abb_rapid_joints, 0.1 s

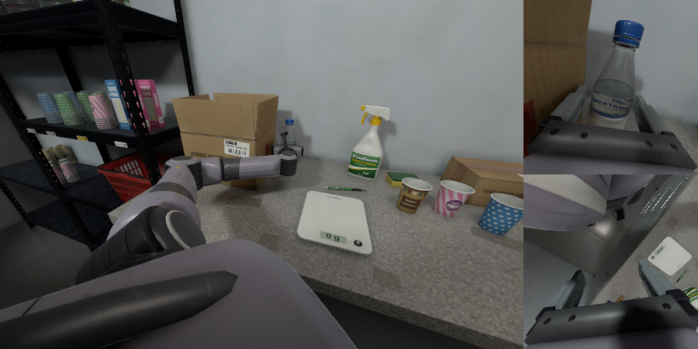R joints 155 -8 -99 51 -26 115 -112, 277 41 384, 0 0 -100, 0 100 0, 94. L joints 33 79 -37 92 -8 -65 -87, 502 694 112, 55 84 -5, 84 -55 1, 84. Torso joints 319. Camera 97 83 362, 38 80 -47, 90 -43 0
T_ROB_R: MoveAbsJ [155.3,-7.7,-99.4,50.8,-25.6,115.0,-111.6], vmax, fine, tool0;
T_ROB_R: g_MoveTo 94.0;
T_ROB_L: MoveAbsJ [33.1,79.2,-37.0,91.6,-7.8,-64.8,-86.9], vmax, fine, tool0;
T_ROB_L: g_MoveTo 84.0;
Set_torso [319.3];

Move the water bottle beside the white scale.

T_ROB_L: MoveAbsJ [34.3,77.6,-36.8,88.5,-8.4,-62.5,-88.1], vmax, fine, tool0;
